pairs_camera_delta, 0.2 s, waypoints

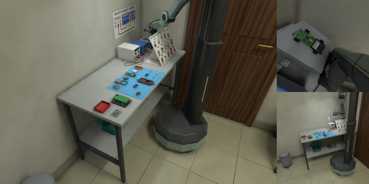R 170 -519 2140, -13 92 36, 54 -24 81, 0, tips 22 42 129, 25 68 132, 8 54 76, -14 51 67. Base. Camera 1668, -1 -81 -59

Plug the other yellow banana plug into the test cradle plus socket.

position x=+1 y=-2 z=-1 rotation rx=+0.1 ry=+0.2 rz=+0.0 grip=+13 thumb thumb_x=+0 thumb_y=-10 thumb_z=+0 index index_x=-2 index_y=+12 index_z=-1 middle middle_x=+0 middle_y=-1 middle_z=+5 ring ring_x=+0 ring_y=-2 ring_z=+5 | base forward=+0 left=+0 turn_left=+0.0
